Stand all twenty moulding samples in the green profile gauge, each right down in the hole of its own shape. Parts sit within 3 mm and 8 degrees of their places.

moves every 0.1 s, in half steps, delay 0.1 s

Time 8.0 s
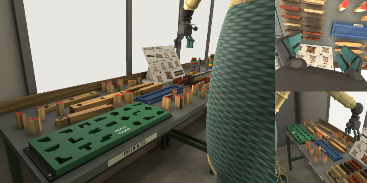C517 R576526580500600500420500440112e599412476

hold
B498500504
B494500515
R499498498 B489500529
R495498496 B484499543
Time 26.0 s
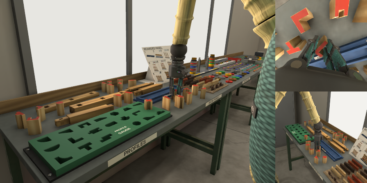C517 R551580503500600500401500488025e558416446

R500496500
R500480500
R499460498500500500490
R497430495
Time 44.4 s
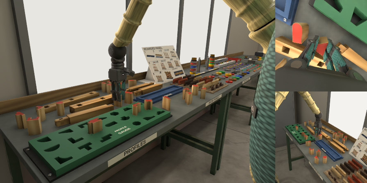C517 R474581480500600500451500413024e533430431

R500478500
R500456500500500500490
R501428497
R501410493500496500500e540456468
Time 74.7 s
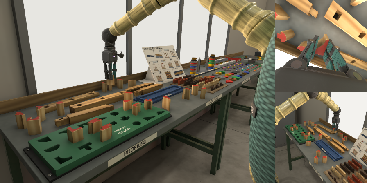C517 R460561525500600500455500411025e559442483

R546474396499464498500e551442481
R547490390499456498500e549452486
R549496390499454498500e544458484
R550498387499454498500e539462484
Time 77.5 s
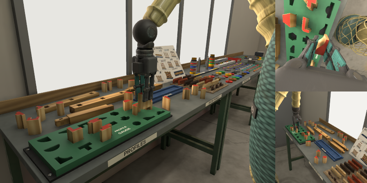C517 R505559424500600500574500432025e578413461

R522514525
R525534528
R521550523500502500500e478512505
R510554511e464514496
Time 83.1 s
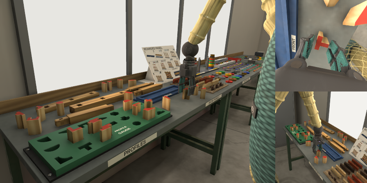C517 R567580508500600500571500429050e615415479

hold
hold
R499496498
R499480498
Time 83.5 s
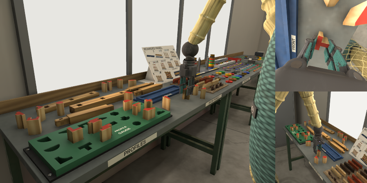C517 R567580508500600500571500429033e616415479

R499456498500500500490
R498428496e538466451
R491412487e509448421
R466418459e473446408
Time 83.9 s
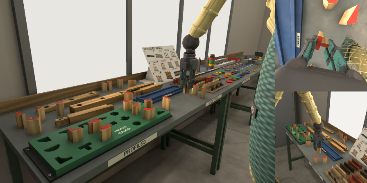C517 R567566507499600500571501429033e621408468

R441438429e454454414
R428464411e446468429
R422482405
R420492404
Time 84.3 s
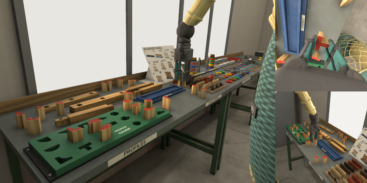C517 R552556489500600501571500429033e609400450

R419496402
R419498402498498501500
R419498402
R419498402
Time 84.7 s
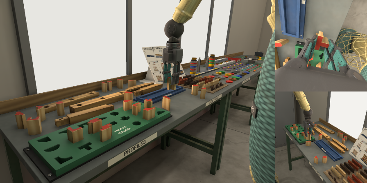C517 R534556468501600501571500430033e595398439

R420500401
R419500402
R419502402498498501500
R419502402
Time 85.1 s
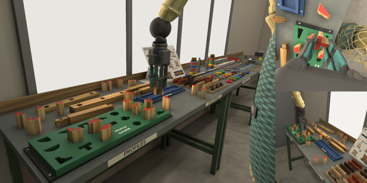C517 R517556446501600501572500430033e582398427

R419502402
R419502402
R419504402497498504500
R419504402
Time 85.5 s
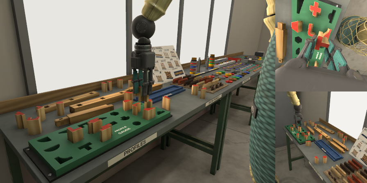C517 R499556424500600501572500431033e569401414

R420504404
R417504403
R416504401
R416506401500498500500
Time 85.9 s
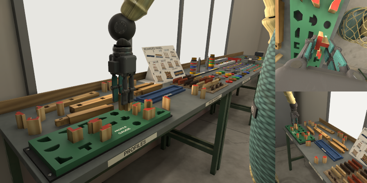C517 R481557403500600500573500431033e558406402

R419506402e448534473
R419508402e446536500
R419506407e444538509
R424506413e446540512
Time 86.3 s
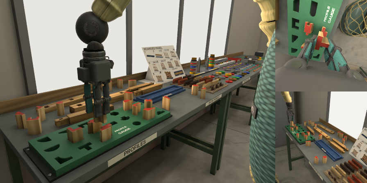C517 R464558381501600501573500432033e546414397

R435506421e450538512
R453504443e463530515
R473500469e479518508
R487500488e491508505
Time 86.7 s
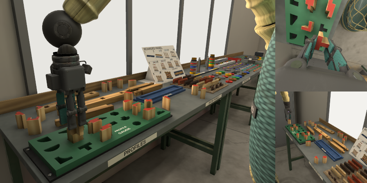C517 R453559369500600501573500432033e538421399

R495498496498498501500e498502501
Re501500502
hold
hold
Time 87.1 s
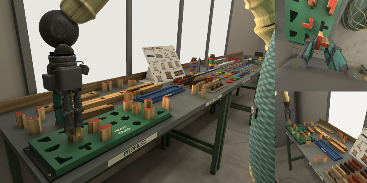C517 R453559368500600500574500432033e537421399

hold
R513506512
R524516526
R526534529
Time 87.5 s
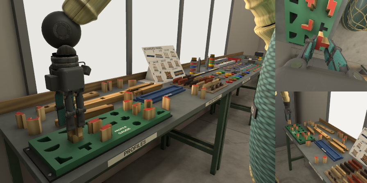C517 R455561371500600500574500432033e538421401

R521552523500502500500
R511558512
R504550503
R502538499
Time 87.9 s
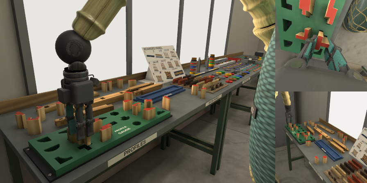C517 R458572374500600500573500432033e534425401

R503530501
R501526502
R500524500
R500514500
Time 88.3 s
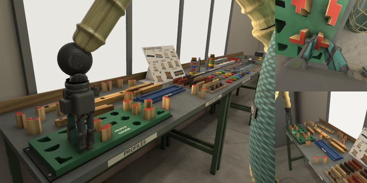C517 R458578374500600500573500432033e531428400

R500506500
hold
hold
R500504500500500500510
R500504500500500500509
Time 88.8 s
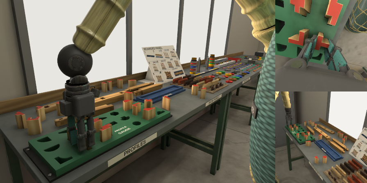C517 R458579374500600500573500432037e530428400

R500498500
R500490500
R502474499
R498458501500498500500
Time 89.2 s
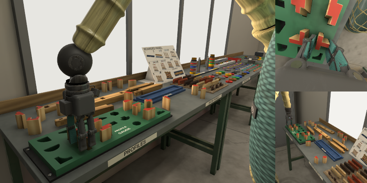C517 R458576374500600500573500432042e532427400

R480444510500492500500
R456440525500482500500
R430456543500458500500
R407474556500436500497
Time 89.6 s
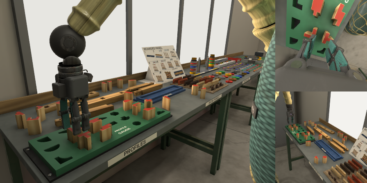C517 R452565378500600500580500440042e534424405

R399488561500426500500
R397494562500424500500
R398500559500422500500
R399506561501422502500
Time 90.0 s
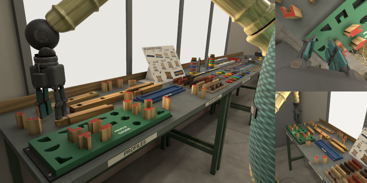C517 R426563393501600500600499500039e522442429

R399510561501422502500
R396512560499422503500
R397516557499422503500
R399518558501424502500
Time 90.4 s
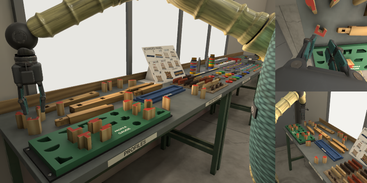C517 R404565407501600499583500556039e511464438

R406518553501436502500
R415516545501452502500
R439512531502474504500
R462508517502490504500
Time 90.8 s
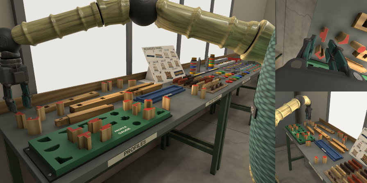C517 R386569418501600500557500582039e502485434

R482502505
hold
hold
hold
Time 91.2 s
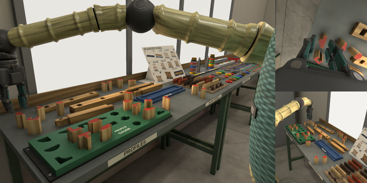C517 R384569419500600500556500583039e501488433

hold
R501512502
R502526504500498500500
R502540504
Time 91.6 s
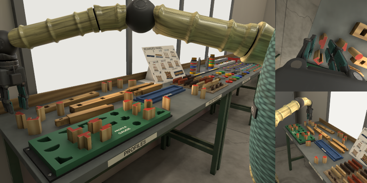C517 R384571419500600500556500583039e501488433

R501546502
R502538499
R502524499
R500510500
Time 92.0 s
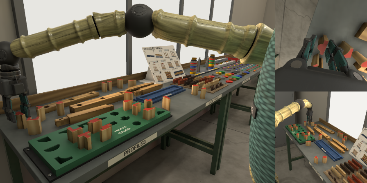C517 R384580419500600500555500583039e500493433

hold
hold
hold
R502500499500500500478
hold
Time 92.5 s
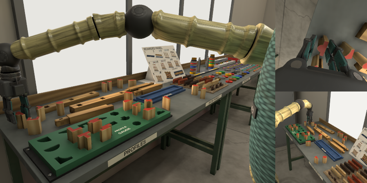C517 R384581419500600500555500583038e500493433

R500498500
hold
hold
R500500500500500500491
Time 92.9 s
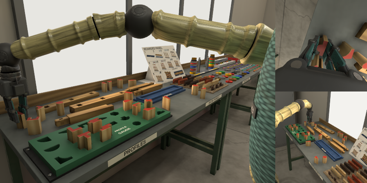C517 R384580419500600500555500583022e500493433

R500490500
R502470499
R502444499
R505418502
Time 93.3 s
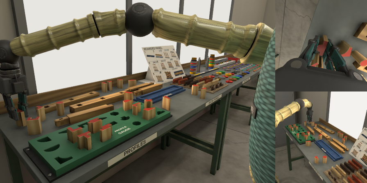C517 R384574419500600500555500583022e501489433

R529414503500504500500e529432530
R565428509500510500500
R595448514497520499500
R614468516497534499500
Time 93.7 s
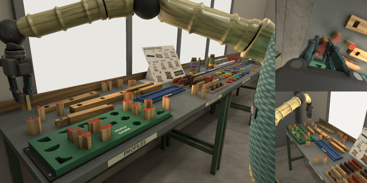C517 R394560421499600501560500580022e507476440

R621484517499544498500
R623492516498550496500
R624494518498554496500
R624498520499554498500
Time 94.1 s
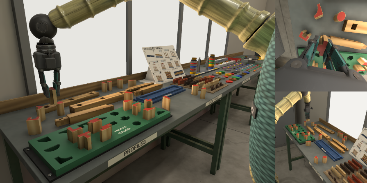C517 R423556425499600500586501551022e529447454

R624498518499554498500e577422519
R624500515499554498500e575428511
R624502518501554497500
R624504518501554497500
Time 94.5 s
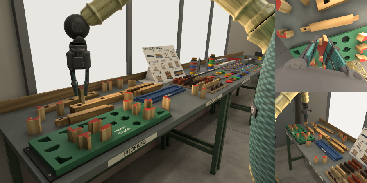C517 R450556429499600500599501513022e546430456

R623504516499554498500
R625504517499554498500
R624506518499556498500
R623506516501554497500
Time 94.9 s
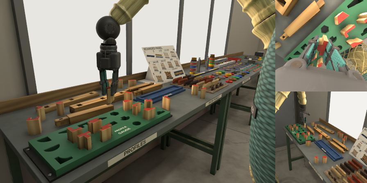C517 R474557432499600500597501477022e559419453

R621506517501552497500
R623506516499552498500
R618506516499546498500
R607506515501532497500
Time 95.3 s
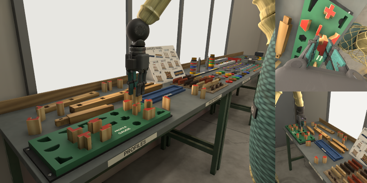C517 R504558436499600500579501439022e578405445

R584506511501518497500
R556504508501508497500
R531504504
R513502503
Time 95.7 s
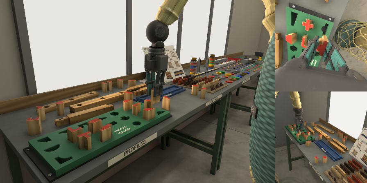C517 R517560438500600500573500432022e585402442

R502500499500500500500
hold
hold
hold
R511506512
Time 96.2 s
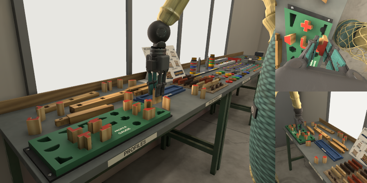C517 R518560438500600500573500432022e585402442

R522514525
R524534526
R520552521
R511554512502498499500
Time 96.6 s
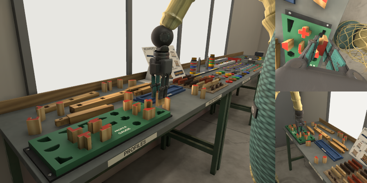C517 R522567443500600500573500432022e582404446

R504546503
R500536500
R500530500
R500526500
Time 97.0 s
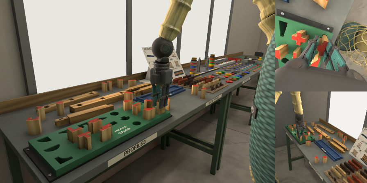C517 R523576444500600500574500433022e572408445

R500522500
R501512497
hold
R500502500
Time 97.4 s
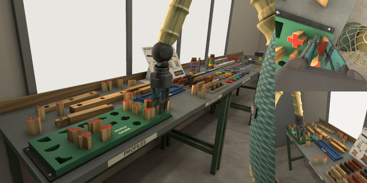C517 R523579444500600500574500433022e569409445

hold
R500502500500500500510
R500502500501500502509
R500498500
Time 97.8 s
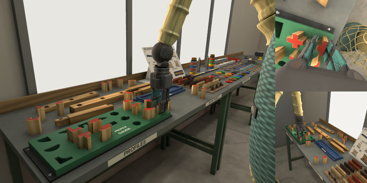C517 R523579444500600500574500433032e569410445

R499494498
R500490500
R500476500
R501462502
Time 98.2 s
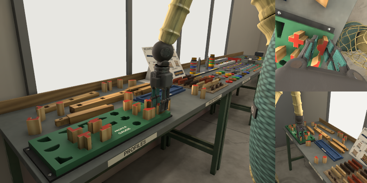C517 R523576444499600500574501433031e572408445

R509444513
R518436531499496498500
R534448561499486498500
R548466590500478500519
